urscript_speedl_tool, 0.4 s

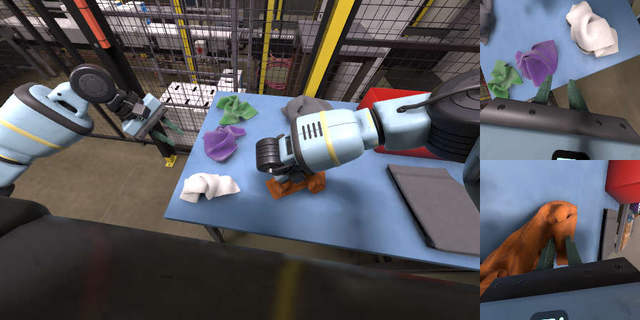R 222 462 271, 71 69 14, 67 -73 15, 22. L -200 359 343, 51 86 8, -65 44 -62, 31. Base. Head 8 54. Camera 501, 0 81 58, 100 0 0

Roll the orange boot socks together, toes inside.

speedl(in_tool([0.000, -0.013, -0.017, 0.47, 0.00, 0.00]), a=5) # right
rq_move(167) # right
speedl(in_tool([0.000, 0.000, 0.000, 0.00, 0.00, 0.00]), a=5) # left
rq_move(184) # left
set_base([0.000, 0.000, 0.000])
set_head([0.00, 0.00])
